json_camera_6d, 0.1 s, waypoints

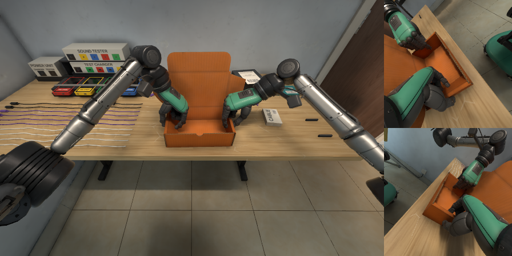R 128 -10 513, -13 70 70, -99 -10 -9, 0, tips 15 37 123, 16 57 125, 7 45 62, -10 43 56, -22 42 51. L -72 -11 509, -31 68 67, -95 -20 -24, 15, tips 15 -26 124, 15 -68 126, 6 -44 74, -10 -40 66, -22 -39 60. Base. Head 0 31. Camera 1196, 0 -71 -71
{"right": {"position": [0.128, -0.010, 0.513], "rotation": [-0.007, 0.703, -0.711, -0.991, -0.099, -0.087], "gripper": 0.000, "thumb": [0.015, 0.037, 0.123], "index": [0.016, 0.057, 0.125], "middle": [0.007, 0.045, 0.062], "ring": [-0.010, 0.043, 0.056], "little": [-0.022, 0.042, 0.051]}, "left": {"position": [-0.072, -0.011, 0.509], "rotation": [0.029, 0.708, -0.706, -0.952, -0.197, -0.236], "gripper": 0.015, "thumb": [0.015, -0.026, 0.124], "index": [0.015, -0.068, 0.126], "middle": [0.006, -0.044, 0.074], "ring": [-0.010, -0.040, 0.066], "little": [-0.022, -0.039, 0.060]}, "base": [0.000, 0.000, 0.000], "head": [0.002, 0.542]}

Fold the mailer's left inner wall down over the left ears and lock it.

{"right": {"position": [0.127, -0.008, 0.516], "rotation": [-0.006, 0.700, -0.714, -0.990, -0.103, -0.092], "gripper": 0.000, "thumb": [0.016, 0.045, 0.120], "index": [0.017, 0.049, 0.121], "middle": [0.007, 0.045, 0.063], "ring": [-0.011, 0.043, 0.057], "little": [-0.022, 0.042, 0.051]}, "left": {"position": [-0.072, -0.010, 0.510], "rotation": [0.025, 0.709, -0.705, -0.953, -0.195, -0.230], "gripper": 0.015, "thumb": [0.015, -0.027, 0.124], "index": [0.015, -0.067, 0.125], "middle": [0.006, -0.044, 0.073], "ring": [-0.010, -0.040, 0.066], "little": [-0.021, -0.039, 0.060]}, "base": [0.000, 0.001, 0.000], "head": [0.005, 0.548]}
